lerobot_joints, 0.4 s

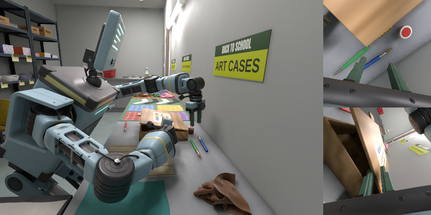R joints 105 32 -80 101 -36 32 -150, 485 72 89, -13 98 -14, 19 16 97, 17. L joints 140 8 -99 54 101 -92 -1, 661 83 109, 7 4 -100, 72 69 8, 50. Torso joints 275. Base. Camera 501 -790 398, -3 97 -23, 100 3 2
{"right_j1.pos": 105.0, "right_j2.pos": 32.2, "right_j3.pos": -79.8, "right_j4.pos": 101.4, "right_j5.pos": -36.0, "right_j6.pos": 32.0, "right_j7.pos": -149.9, "right_grip.pos": 15, "left_j1.pos": 139.9, "left_j2.pos": 8.3, "left_j3.pos": -98.8, "left_j4.pos": 54.1, "left_j5.pos": 101.0, "left_j6.pos": -92.1, "left_j7.pos": -1.2, "left_grip.pos": 46, "t1.pos": 274.7, "forward.pos": 0.0, "left.pos": 0.0, "turn_left.pos": 0.0}

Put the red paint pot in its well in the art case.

{"right_j1.pos": 105.0, "right_j2.pos": 32.2, "right_j3.pos": -79.8, "right_j4.pos": 101.3, "right_j5.pos": -36.0, "right_j6.pos": 32.0, "right_j7.pos": -149.9, "right_grip.pos": 15, "left_j1.pos": 140.8, "left_j2.pos": 12.0, "left_j3.pos": -100.8, "left_j4.pos": 56.4, "left_j5.pos": 103.1, "left_j6.pos": -92.0, "left_j7.pos": 11.1, "left_grip.pos": 46, "t1.pos": 275.1, "forward.pos": -0.1, "left.pos": 0.1, "turn_left.pos": 0.0}
